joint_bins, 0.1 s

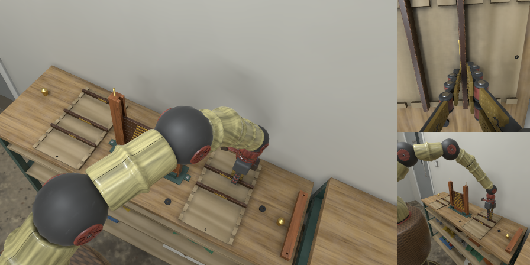R joints 25 44 31 64 0 40 64, 655 -296 31, 0 0 -100, 100 1 0, 10. Torso joints 249. Base. Camera 72 -278 1103, 54 15 -83, 42 -90 12

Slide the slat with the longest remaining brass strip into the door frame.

128 123 128 131 128 130 128 1 128 128 128 128
